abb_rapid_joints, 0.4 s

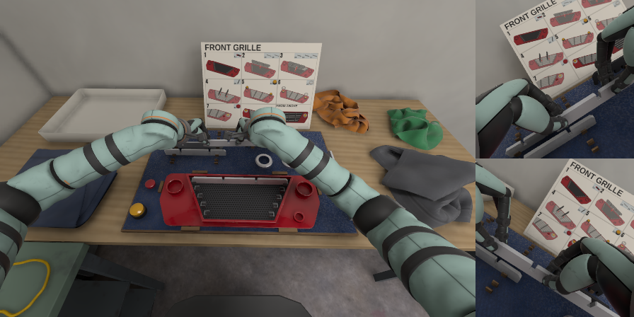R joints 57 21 -38 95 48 -91 90, 590 1 101, 9 31 -95, 100 -1 9, 1, tips 12 31 104, 17 45 105, 3 46 105. L joints 60 48 -50 104 56 -70 92, 591 95 100, 11 -36 -93, -99 0 -11, 1, tips 13 -30 105, 18 -43 106, 4 -45 104. Torso joints 205. Base. Head 0 41. Camera 167 1 540, 62 0 -78, 0 -100 0
T_ROB_R: MoveAbsJ [56.7,21.4,-37.5,95.1,48.1,-91.3,89.7], vmax, fine, tool0;
T_ROB_R: g_MoveTo 1.2;
T_ROB_R: Set_thumb [12.4,31.4,104.2];
T_ROB_R: Set_index [17.1,45.0,104.8];
T_ROB_R: Set_middle [3.2,45.5,105.4];
T_ROB_L: MoveAbsJ [59.6,47.9,-49.8,103.5,56.2,-70.1,91.6], vmax, fine, tool0;
T_ROB_L: g_MoveTo 1.1;
T_ROB_L: Set_thumb [12.5,-30.3,105.1];
T_ROB_L: Set_index [18.1,-43.3,105.8];
T_ROB_L: Set_middle [4.0,-44.6,104.4];
Set_torso [204.9];
Set_base [0.0,0.0,0.0];
Set_head [-0.1,41.4];

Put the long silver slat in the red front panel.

T_ROB_R: MoveAbsJ [47.7,19.9,-40.9,114.3,46.9,-107.5,102.7], vmax, fine, tool0;
T_ROB_R: g_MoveTo 0.0;
T_ROB_R: Set_thumb [14.5,45.2,98.8];
T_ROB_R: Set_index [16.7,38.0,102.4];
T_ROB_R: Set_middle [3.6,39.9,102.7];
T_ROB_L: MoveAbsJ [50.5,55.2,-48.5,124.3,53.4,-78.1,102.8], vmax, fine, tool0;
T_ROB_L: g_MoveTo 0.0;
T_ROB_L: Set_thumb [13.6,-47.4,98.7];
T_ROB_L: Set_index [16.7,-33.7,101.9];
T_ROB_L: Set_middle [3.2,-42.5,103.2];
